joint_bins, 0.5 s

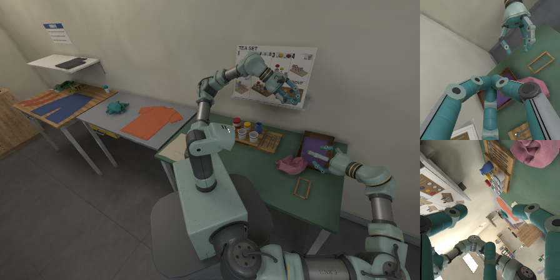R joints 77 24 -68 80 -68 66 -8, 541 77 232, -14 94 -32, -90 -26 -35, 67, tips 0 -42 146, 36 21 147, -36 21 147. L joints 131 62 -92 105 -84 76 -126, 498 222 444, 54 -58 -60, -82 -52 -24, 0, tips 0 9 147, 5 -3 147, -7 -3 148. Torso joints 273. Base. Camera -11 -360 892, 15 74 -66, 95 -30 -13

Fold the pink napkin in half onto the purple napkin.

129 128 128 124 129 129 132 105 128 131 128 125 126 128 131 127 128 127 129 120 140 112 129 156 0 128 130 129 132 126 129 124 126 129 128 128 128 128
